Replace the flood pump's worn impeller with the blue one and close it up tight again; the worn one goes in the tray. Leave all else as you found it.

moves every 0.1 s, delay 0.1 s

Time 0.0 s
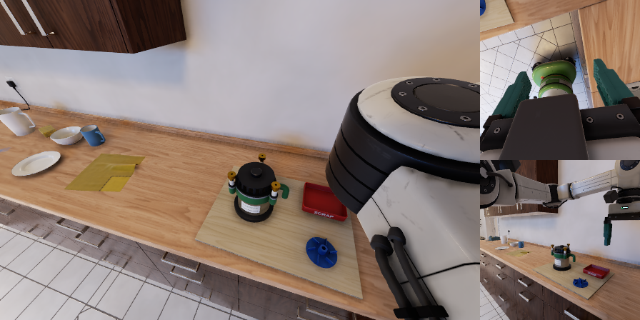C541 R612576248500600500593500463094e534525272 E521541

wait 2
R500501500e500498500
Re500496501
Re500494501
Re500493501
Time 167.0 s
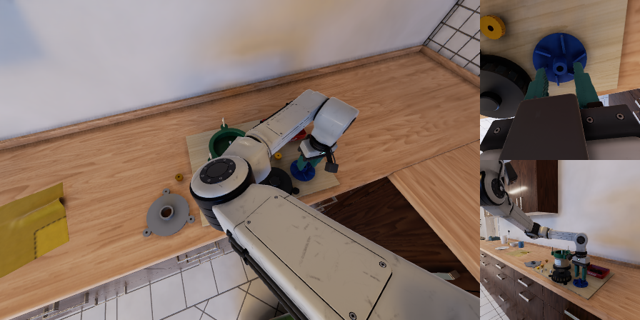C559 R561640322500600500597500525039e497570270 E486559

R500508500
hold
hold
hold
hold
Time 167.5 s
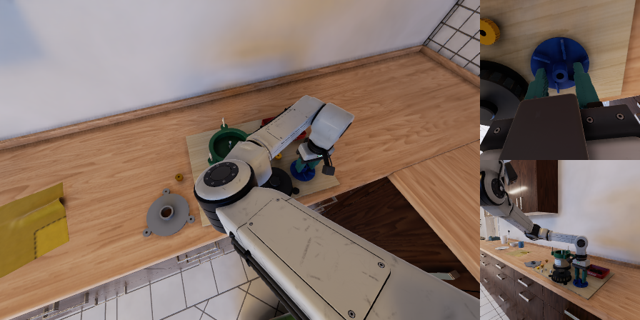C559 R560644322500600500597500525039e497571270 E486559

hold
R500499500
hold
hold
hold
R500500500500500500460
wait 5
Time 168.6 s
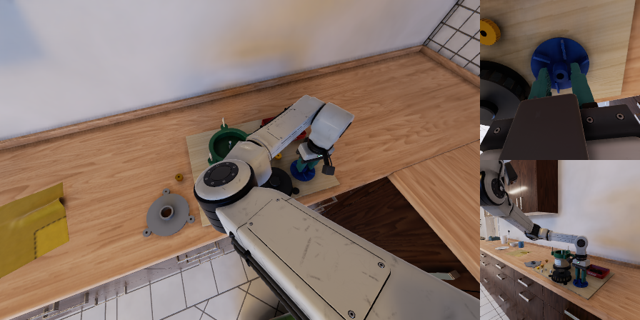C559 R560644322500600500597500525027e497571270 E486559

hold
hold
R499491500
R498476500
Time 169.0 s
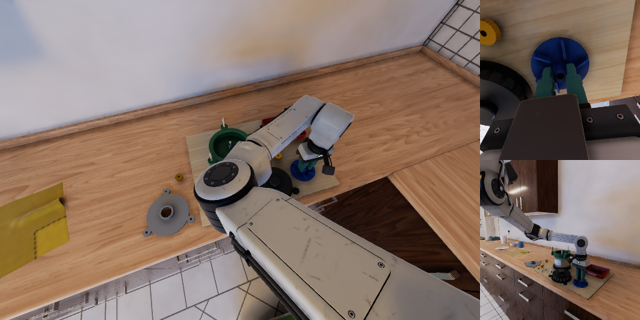C559 R560643322500600500597500525020e497571270 E486559

R490460501e488479502
R477449502e480470498
R465444503e475467492
R457445503e473468486
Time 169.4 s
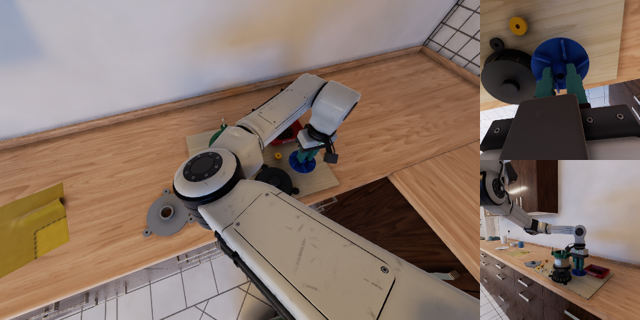C559 R554626323500600501597500525020e492564269 E486559

R454447504
R453447504
R451449504
R449451504e482468484
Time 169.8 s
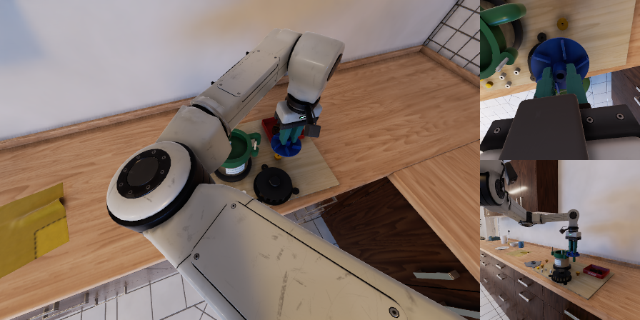C559 R534603324500600500597499525020e481550263 E486559

R446462505e483473481
R442478506e486483480
R440501505e489496480
R442523505e492508481
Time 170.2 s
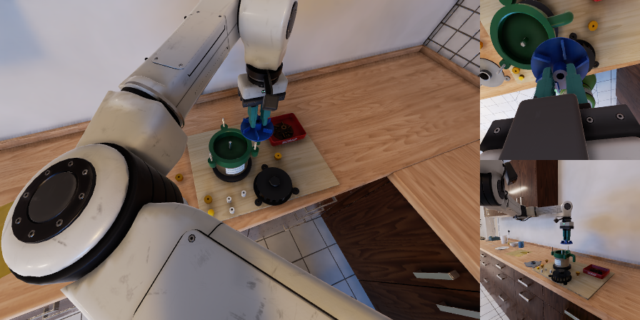C559 R510590327501600500597499525020e474540254 E486559

R455536504e497516488
R475538502e500518492
R491529500
R497514500
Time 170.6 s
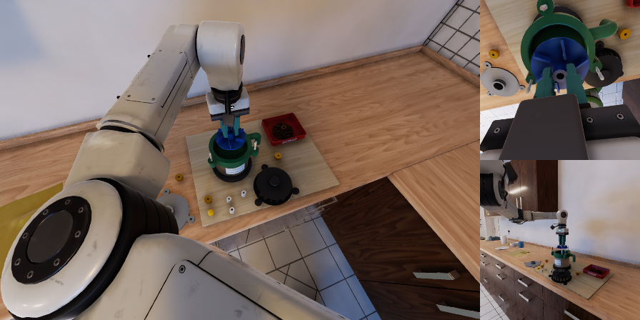C559 R495604328501600500597499525020e472545249 E486559

hold
hold
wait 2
R501504500
R501508500
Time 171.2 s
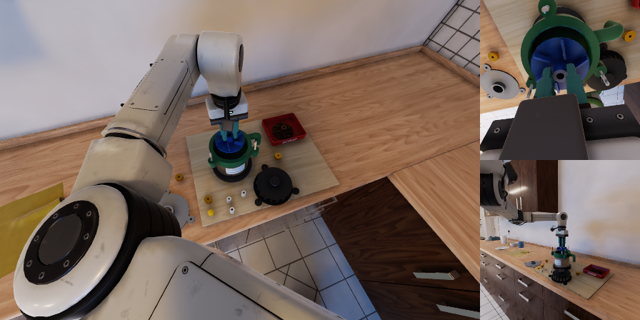C559 R494606328500600500597500525020e472547248 E486559

R501510500
R500509500
R500509500
R500510500
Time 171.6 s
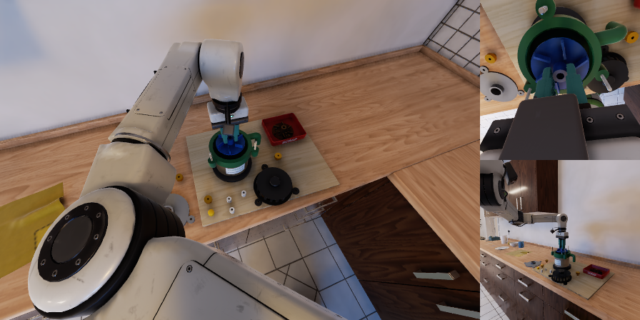C559 R494609328500600500597500525020e473549248 E486559

R500507500
hold
hold
R500505499
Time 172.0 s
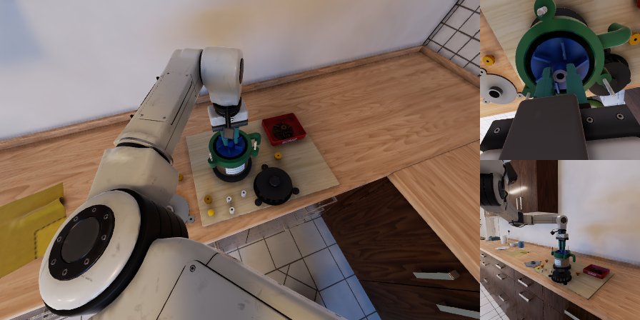C559 R494612328500600500597500525020e473551248 E486559

R500510499
R500513500
R500513500
R501512500
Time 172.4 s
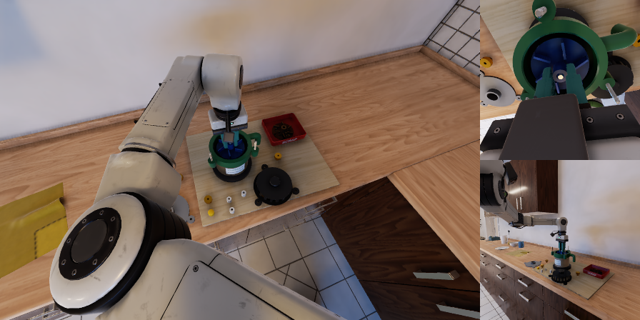C559 R494615328500600500597500525020e474553248 E486559

R500510500
R500504500
R500500500
R500499500e499496501
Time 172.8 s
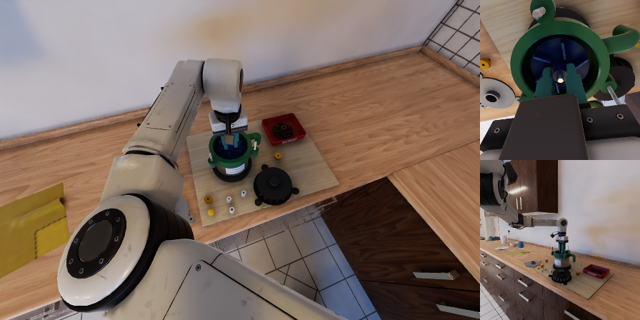C559 R494617328500600500597500525020e474554248 E486559

hold
hold
R500498500500500500517
hold
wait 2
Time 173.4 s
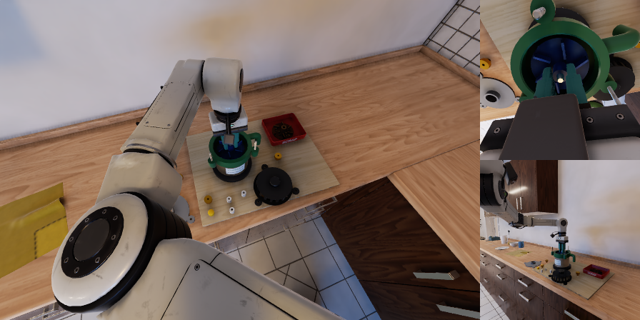C559 R494617328500600500597500525020e474553248 E486559

hold
hold
R500498499
R500489499
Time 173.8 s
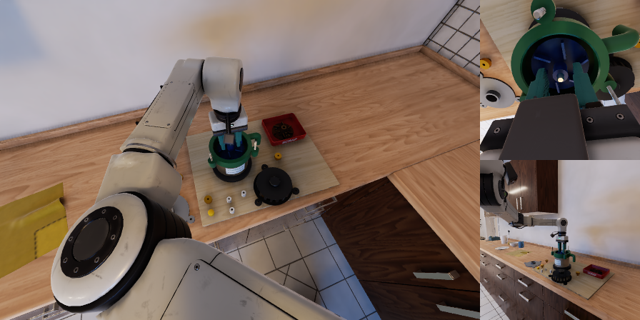C559 R494617328500600500597500525037e474553248 E486559

R501481497
R502484484
R502494466
R501499450e486503456
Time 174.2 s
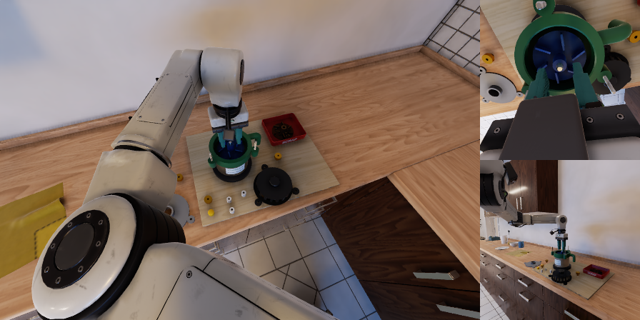C559 R495611325500600500597500525037e472551246 E486559

R497501442e486501447
R484502451
R472508463
R470522466
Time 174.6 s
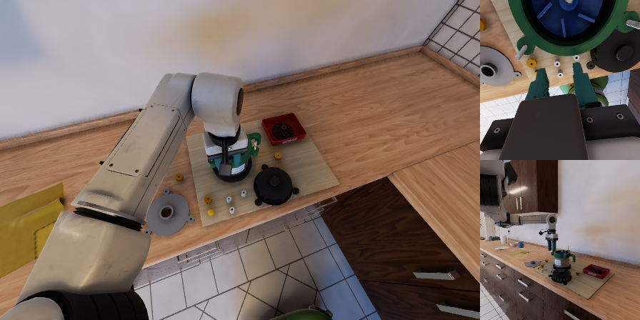C559 R492612304500600501597500525037e466552225 E486559

R473536461
R480546460e506519459
R486550464e508518465
R492545476e509519479
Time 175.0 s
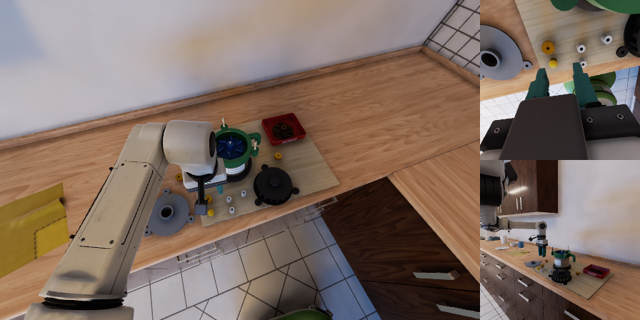C559 R481625289500600500597500525037e467558208 E486559

R496535488
R499520497
hold
R500500500
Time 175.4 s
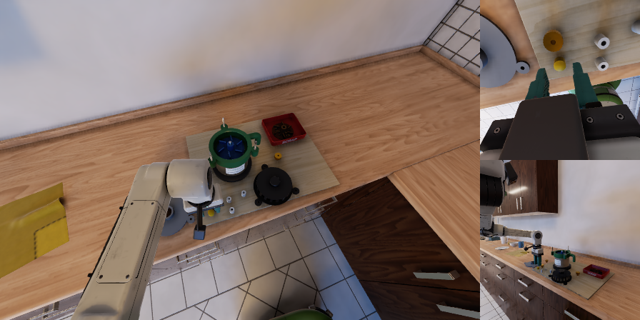C559 R478640282500600500597499525037e470564201 E486559

hold
hold
R500506500
R500513500
R501517501
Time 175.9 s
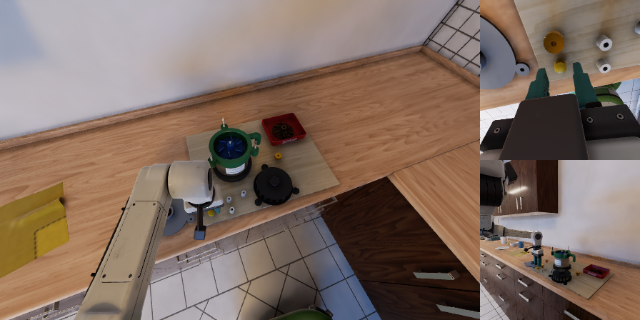C559 R478642282500600500597500525037e471565202 E486559

R500516501
R500510500
hold
hold
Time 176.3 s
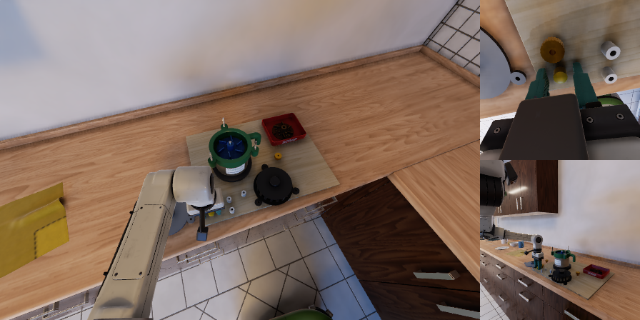C559 R478648283500600500597500525037e472568202 E486559

hold
R500500500500500500462
hold
hold
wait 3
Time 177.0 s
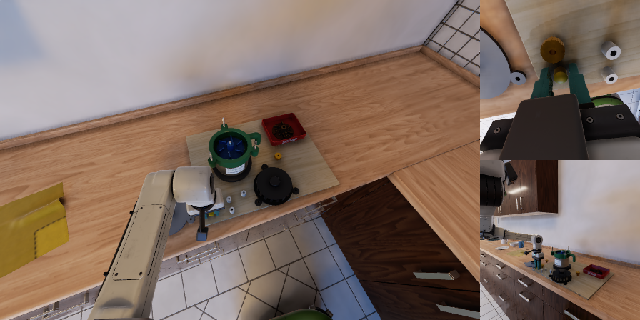C559 R478648282500600500597500525022e472568202 E486559

hold
hold
R500492500
R500480500
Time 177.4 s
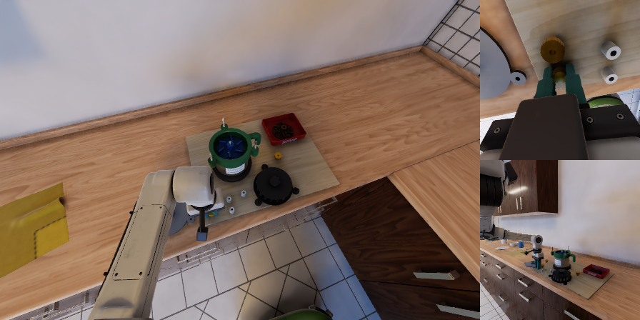C559 R478648282500600500597500525019e472568202 E486559

R501465503
R503451508e489475505
R506443513e487470512
R508442518e488470518
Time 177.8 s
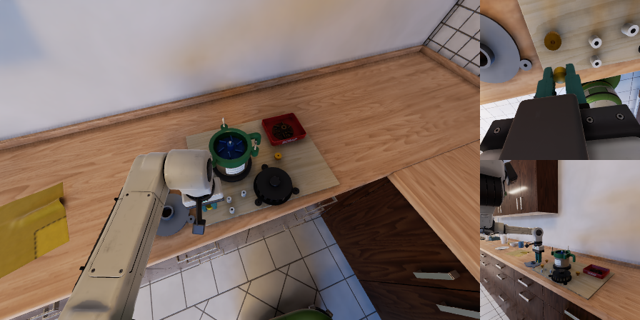C559 R479631285500600500597500525019e469562203 E486559

R515449525
R525459532
R531474539
R532489547
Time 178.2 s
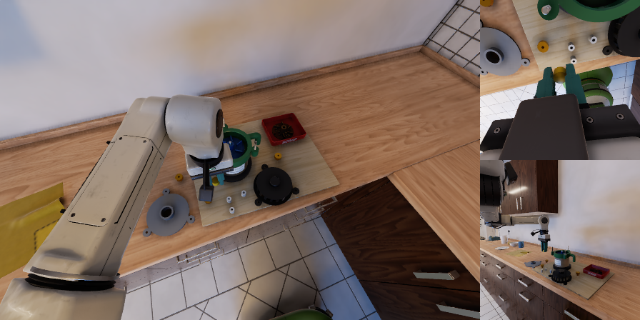C559 R487611296500600500597500525019e465552214 E486559

R524498554e509497559
R511500559e512495557
R500500553e514495550
R497500542
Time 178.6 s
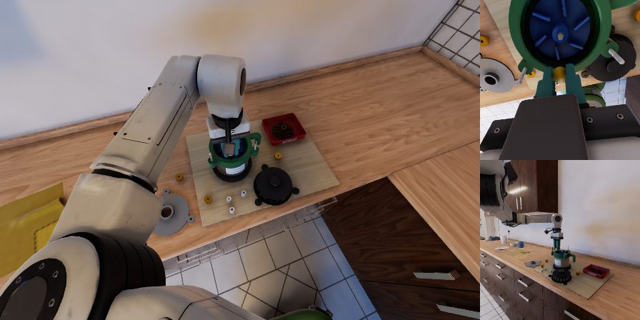C559 R495610319501600499597500525019e469550238 E486559

R497500526
R498500511
hold
hold
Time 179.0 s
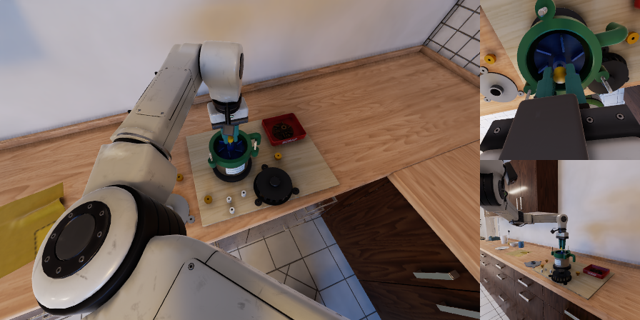C559 R494610329500600500597500525019e473549249 E486559

R500500500
R500501500
R500504500
R500507500
R500508500
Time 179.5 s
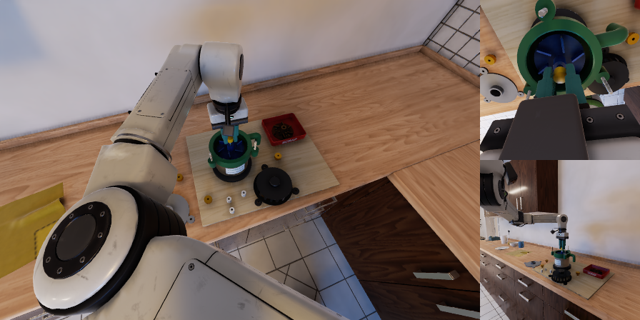C559 R494611329500600500597500525019e473550249 E486559

R500509499
R500510499
R500512500
R500510500
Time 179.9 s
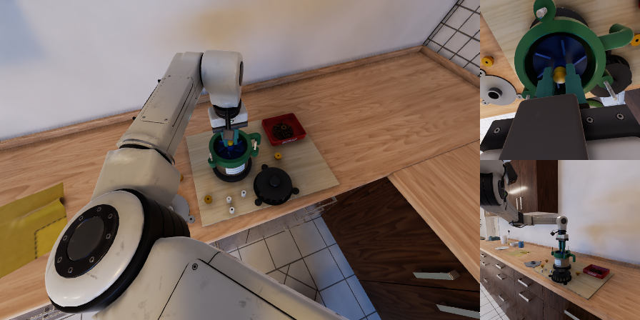C559 R494615328500600500597500525019e474552249 E486559

R500513501
R500514501
hold
hold
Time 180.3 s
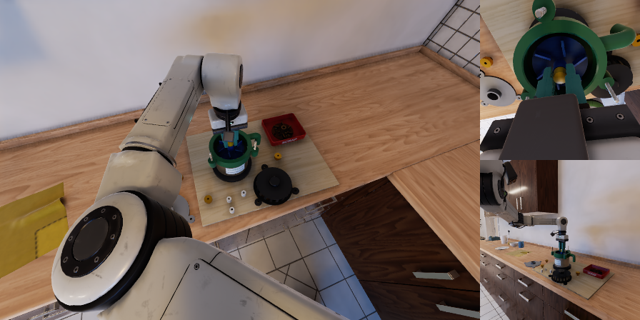C559 R494615329500600500597500525019e474553249 E486559

hold
R500505501
R500499501
R500497501
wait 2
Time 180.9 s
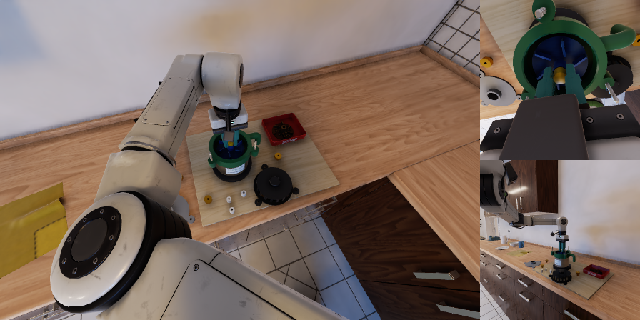C559 R494615328500600500597500525019e474552248 E486559

R500497501500500500540
R500497501500500500540
R500497501500500500540
R500497501500500500540
R500499500500500500533
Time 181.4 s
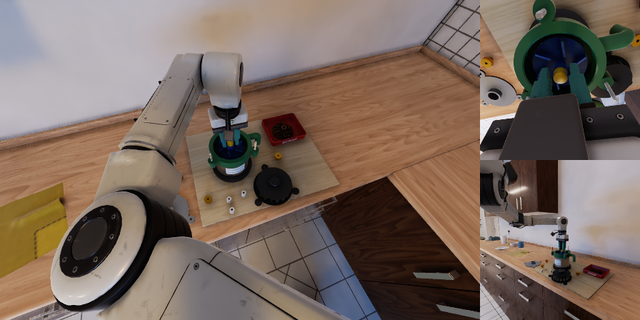C559 R494614329500600500597500525033e474552249 E486559

hold
hold
hold
hold
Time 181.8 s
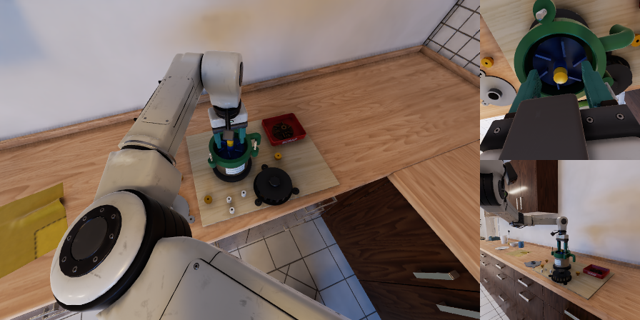C559 R494614329500600500597500525061e474552249 E486559

hold
R500492499e498493501
R500477499e496485501
R495468495e493481495
R487469488
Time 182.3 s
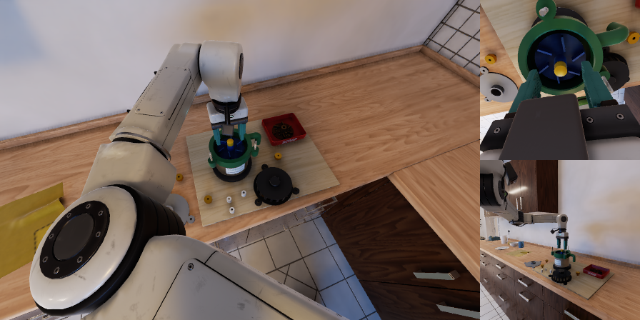C559 R494608328500600500597500525061e473549249 E486559

R473479476
R459490463500499500500
R450499455e486500451
R448505453e489501449
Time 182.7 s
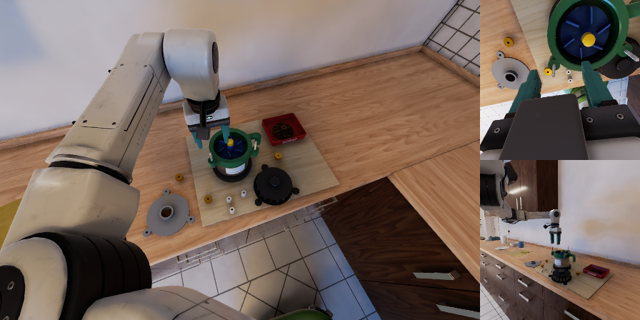C559 R480601317500600500597500526061e468545238 E486559

R450514455e493504452
R453525457500499500500e498511457
R457536461e502517463
R461545465e504519472
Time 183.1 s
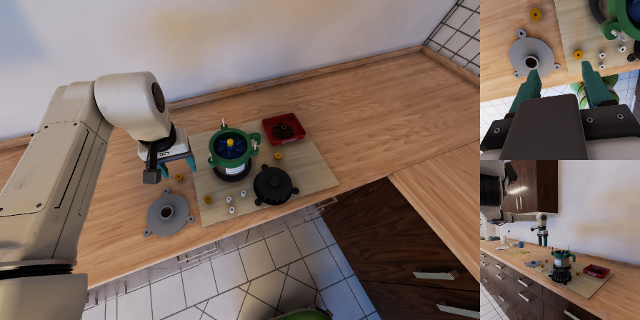C559 R462607300500600500597499526061e464547217 E486559

R465552468499499501500
R468555471
R476552478500499500500
R486544487
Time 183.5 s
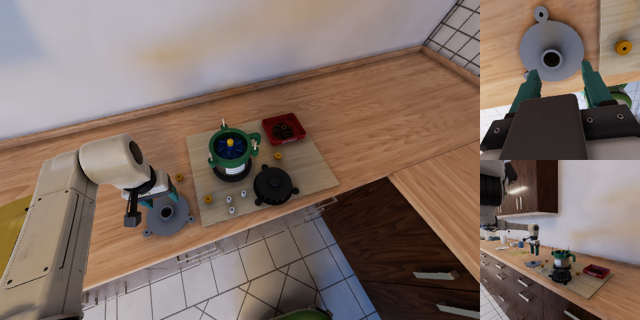C559 R446628286500600500596500527061e467557207 E486559

R495530495
R499514498
hold
hold
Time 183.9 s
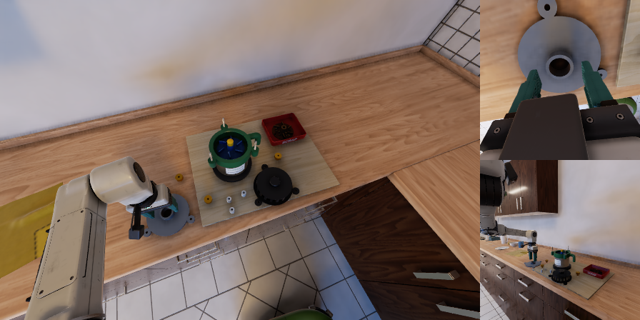C559 R442642283501600500596500528061e470564207 E486559

hold
R500506501e500499502
R500513501
R500516501
R500515500
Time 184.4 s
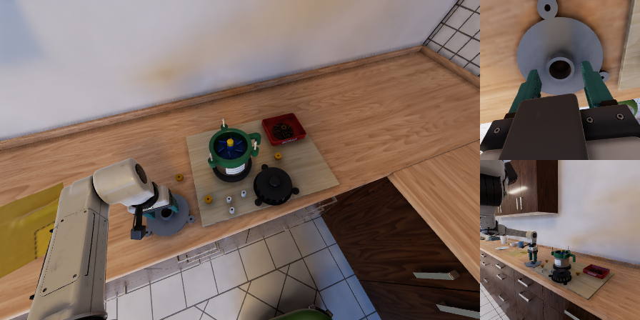C559 R442644283500600500596500528061e470564208 E486559

R500509499
hold
R500500500
hold
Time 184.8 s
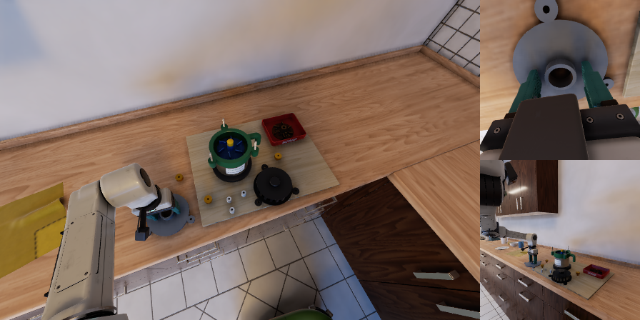C559 R442648283500600500596500528061e471566209 E486559

hold
R500499500500500500460
R500499500500500500460
R500499500500500500460
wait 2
R500500500500500500460
R500500500500500500460
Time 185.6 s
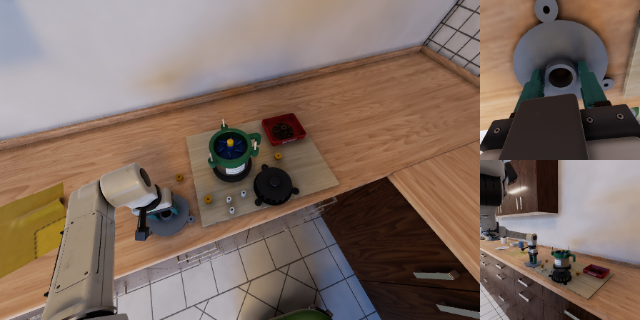C559 R442648283500600500596500528047e471566209 E486559

R501500500500500500490
R501492500500500500490
R501477500500500500490
R505459505
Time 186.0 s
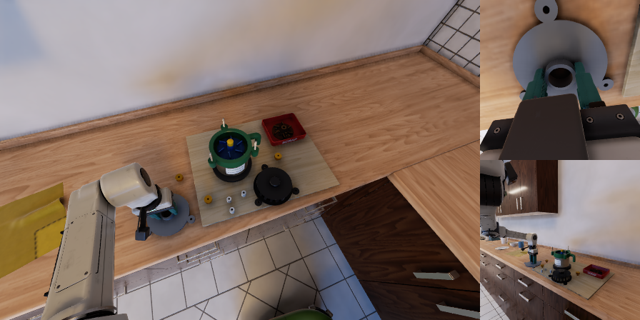C559 R443648283500600500596500528043e471566209 E486559

R514446512e490475498
R521439519e489470504
R526439523500500500500e490470511
R530441526e492473516
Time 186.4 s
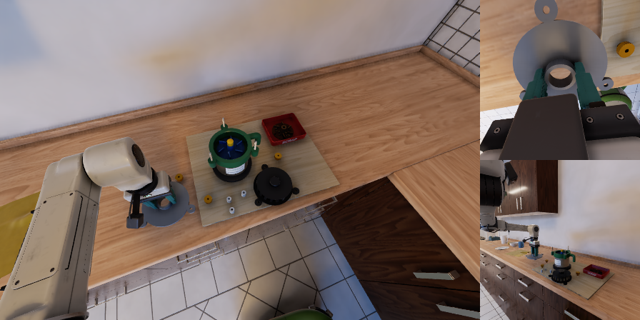C559 R447627287500600500596500528043e467556208 E486559

R532444528e493473522
R535450531e495475528
R541459536e499482537
R547472541e503489543
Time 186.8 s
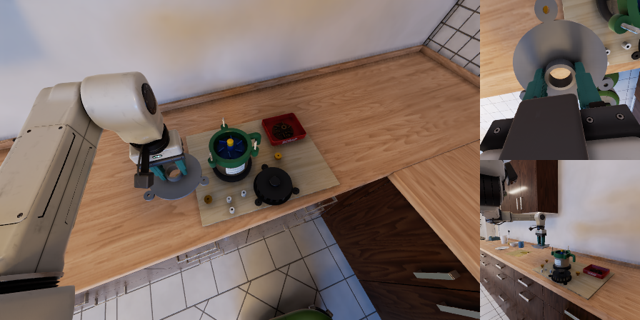C559 R461603299500600500596500528043e464545217 E486559

R550486545e507493549
R551495545e511498551
R550500544e514500549
R541507536e515504542
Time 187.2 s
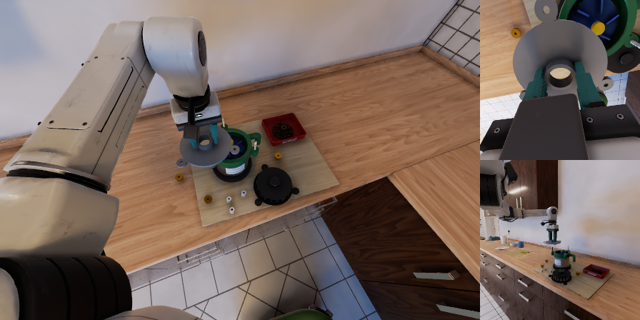C559 R482595317500600500596500528043e467541236 E486559

R526516523e511509524
R512518510e506510510
R504509503
hold
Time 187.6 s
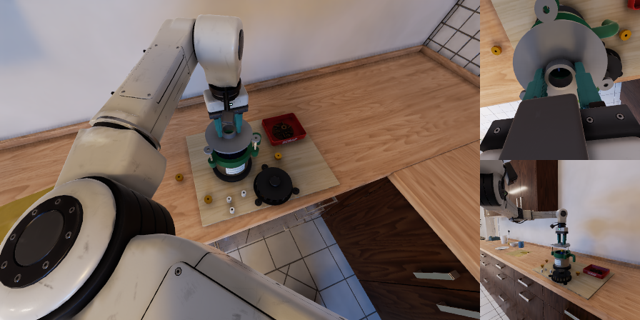C559 R494601328500600500596500528043e472544249 E486559

R500499500
hold
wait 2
R500503500
R500506500
